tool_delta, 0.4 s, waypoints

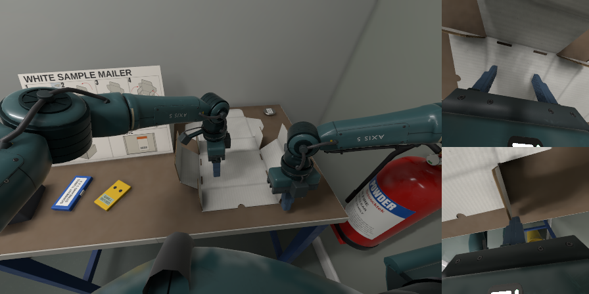R 178 469 249, 3 98 -20, 99 0 12, 0. L -18 462 392, 0 100 0, -12 0 99, 74. Base. Head -11 45. Camera 1304, 0 70 71, 100 0 0

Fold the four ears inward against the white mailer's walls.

R500500500 L499500538500500500500 B500500500
